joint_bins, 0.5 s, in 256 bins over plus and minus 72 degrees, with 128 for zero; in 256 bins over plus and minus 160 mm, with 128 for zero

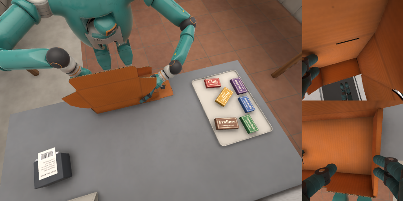R joints 94 61 -63 115 -88 82 -15, 447 -98 125, 1 20 -98, -1 -98 -20, 60, tips 0 -35 146, 12 42 148, -12 43 148. L joints 46 59 -33 100 -67 48 5, 499 114 45, 16 -87 -47, 95 0 32, 112, tips 0 65 146, 12 -64 146, -12 -64 147. Torso joints 422. Base. Camera 862 90 753, -39 9 -92, 26 96 -1

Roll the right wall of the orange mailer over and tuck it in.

135 97 114 113 115 137 145 111 128 128 128 128 120 127 128 118 127 128 128 128 128 128 128 128 224 128 128 128 128 128 128 128 128 128 128 128 128 128
